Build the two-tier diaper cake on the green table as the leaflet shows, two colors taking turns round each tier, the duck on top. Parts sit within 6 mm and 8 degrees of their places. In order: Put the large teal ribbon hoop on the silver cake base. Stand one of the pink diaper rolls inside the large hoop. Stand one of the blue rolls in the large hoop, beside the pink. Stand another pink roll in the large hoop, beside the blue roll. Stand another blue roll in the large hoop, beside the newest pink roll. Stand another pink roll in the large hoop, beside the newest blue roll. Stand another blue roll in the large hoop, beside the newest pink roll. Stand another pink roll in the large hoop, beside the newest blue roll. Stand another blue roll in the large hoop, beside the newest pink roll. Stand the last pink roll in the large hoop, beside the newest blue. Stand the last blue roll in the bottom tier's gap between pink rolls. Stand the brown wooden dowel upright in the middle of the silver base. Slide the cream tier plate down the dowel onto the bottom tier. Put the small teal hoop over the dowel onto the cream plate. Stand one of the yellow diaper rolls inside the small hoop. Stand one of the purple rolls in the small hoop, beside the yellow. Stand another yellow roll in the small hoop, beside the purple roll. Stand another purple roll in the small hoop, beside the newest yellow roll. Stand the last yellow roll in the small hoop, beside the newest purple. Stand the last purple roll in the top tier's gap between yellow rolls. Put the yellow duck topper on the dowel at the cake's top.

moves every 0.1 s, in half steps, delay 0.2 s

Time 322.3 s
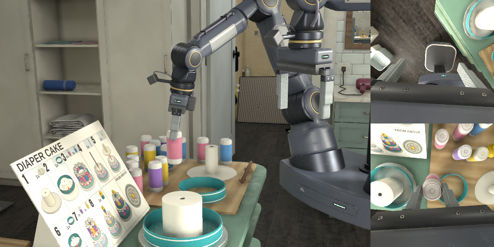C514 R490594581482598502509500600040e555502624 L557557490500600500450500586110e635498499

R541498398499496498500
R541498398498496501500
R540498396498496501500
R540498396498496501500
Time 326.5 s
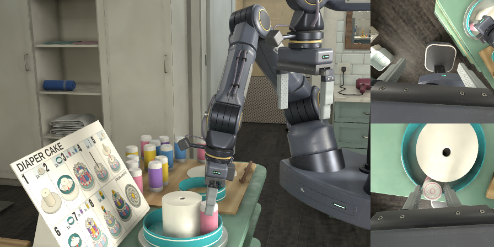C514 R510625527483599501504500600046e542515582 L557557490500600500450500586110e635498499

hold
R501476502e498494516
R500452504498498501513
R494442516
R485448532500496500500
R469460559501492497500
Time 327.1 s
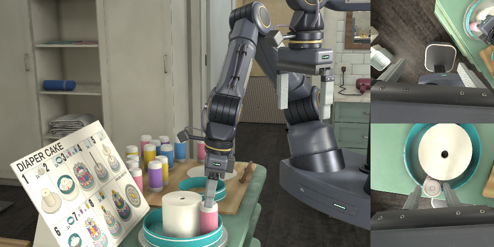C514 R509617528482598500503500600054e543512587 L557557490500600500450500586110e635499499

R455474584500484496500
R448486598500480496500
R448492598500478496500
R450496593502476495500
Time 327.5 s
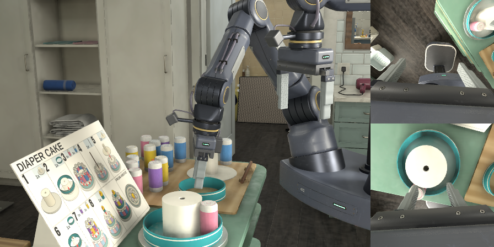C514 R500611544485599499493500600059e541509602 L557557490500600500450500586110e635499499

R449498594502476495500
R448498596500476496500
R449498595501476497500
R449498595503476497500
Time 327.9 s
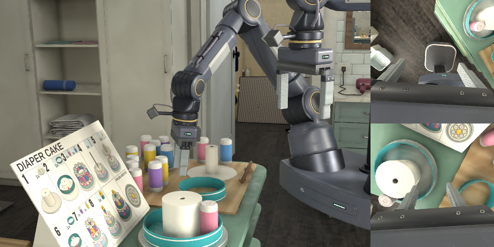C514 R489611564489599497475501597059e540509615 L557557490500600500450500586110e635499499

R449498595503476497500
R449496595502476495500
R449496595503476497500
R449498595503476497500
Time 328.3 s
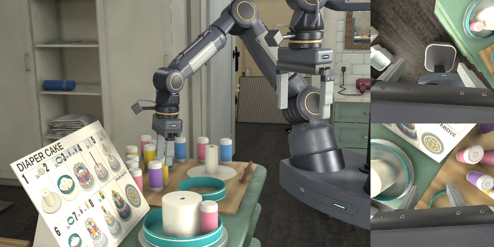C514 R479611582492600496460500592059e538511622 L557557490500600500450500586110e635499499

R449498595503476497500
R449498595505476496500e475528533
R451496595505476496500
R451498595503478497500
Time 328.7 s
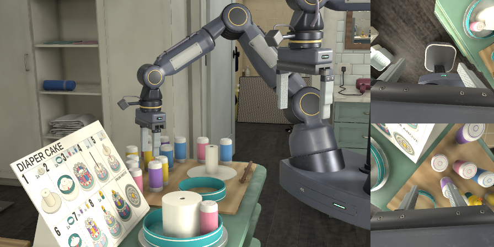C514 R466610605497600497443500582059e534516631 L557557490500600500450500586110e635498499

R449500595504478498500
R453504589504482498500
R459506578504486498500
R471512554502492499500
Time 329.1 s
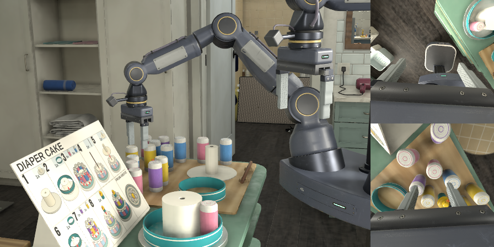C514 R455610626500600499431500572059e528524637 L557557490500600500450500586110e635498499

R484516533
R494510516
hold
hold
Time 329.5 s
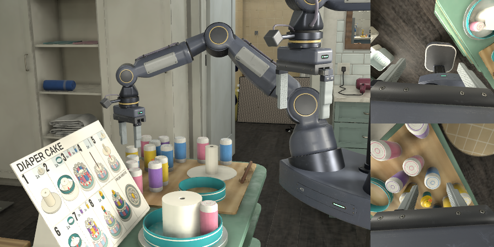C514 R450614634501600500428501569059e524529639 L557557490500600500450500586110e635498499

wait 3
R503498497
hold
R504496498
hold
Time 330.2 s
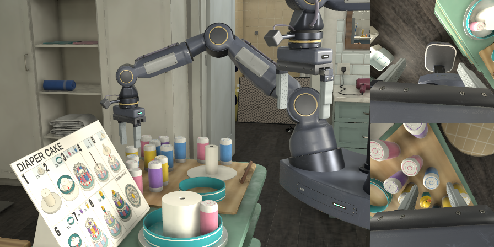C514 R450614634500600500428500569059e524529639 L557557490500600500450500586110e635498499

hold
R504514498
R504532498
R504546498
